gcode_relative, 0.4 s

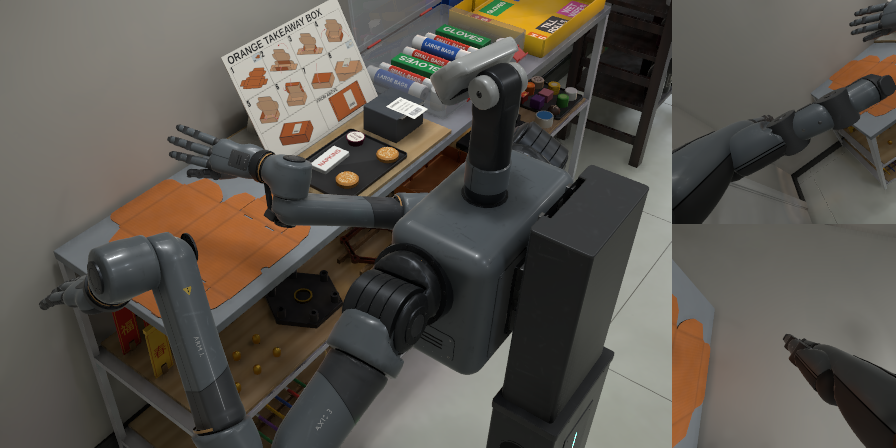R 685 -44 1024, 77 -45 -45, 63 65 43, 28, tips 58 103 74, 33 143 97, 6 153 101, -22 144 97. L 407 449 1116, 0 0 -100, -100 0 0, 96, tips 124 -4 34, 34 -144 95, 6 -153 101, -22 -144 97. Base. Camera -379 865 2002, 49 -59 -65, -78 -62 -2

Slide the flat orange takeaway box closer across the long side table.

T1 G91 G1 X-21.7 Y-57.4 Z-103.3 A17.6 B27.6 C-9.3 S27.8
